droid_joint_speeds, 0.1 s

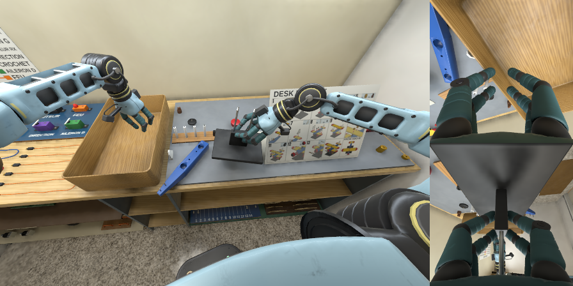R joints 93 94 -95 127 -68 51 51, 425 -242 189, 33 59 -74, -89 46 -3, 11, tips 19 -13 129, 19 14 130, -19 14 130, -19 -13 130. L joints 103 12 -110 54 -68 76 83, 616 78 175, 8 -9 -99, 71 70 0, 19, tips 19 18 131, 19 -18 131, -19 -18 131, -19 18 131. Torso joints 728. Base. Head -21 50. Camera 127 -30 573, 59 -22 -77, -35 -94 0

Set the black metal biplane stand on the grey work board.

[-0.32, -0.22, -0.20, -0.28, -0.06, -0.16, -0.30, 1.00, 0.000, 0.000, 0.000, 0.000, 0.000, 0.000, 0.000, 0.000, 0.000, 0.000, 0.000, 0.000, 0.00, 0.01, 0.00, 0.01, 0.00, 0.00, 0.00, 0.83, 0.000, 0.000, 0.000, 0.000, 0.000, 0.000, 0.000, 0.000, 0.000, 0.000, 0.000, 0.000, 0.000, 0.000, 0.000, 0.00, 0.00, 0.00]
